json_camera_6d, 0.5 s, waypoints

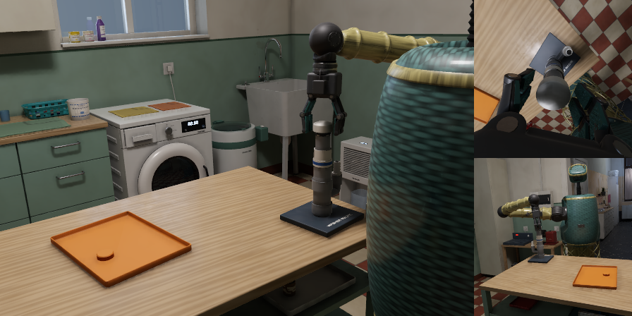R 231 -80 1236, 1 97 23, 88 10 -47, 74. Base. Camera 561, -4 -96 -29
{"arm": {"position": [0.231, -0.080, 1.236], "rotation": [0.479, -0.203, 0.854, 0.878, 0.104, -0.467], "gripper": 0.074}, "base": [0.000, 0.000, 0.000]}

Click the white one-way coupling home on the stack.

{"arm": {"position": [0.232, -0.057, 1.242], "rotation": [0.449, 0.199, 0.871, 0.875, 0.100, -0.474], "gripper": 0.074}, "base": [0.000, 0.000, 0.000]}
